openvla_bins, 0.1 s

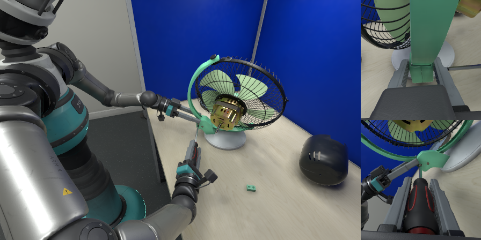R 54 98 598, 22 -56 80, 57 74 36, 30. L 77 -11 728, 93 35 6, -16 58 -80, 38. Camera 507, -3 -81 -58

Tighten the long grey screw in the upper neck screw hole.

127 128 128 120 153 91 0 128 128 128 128 128 128 83
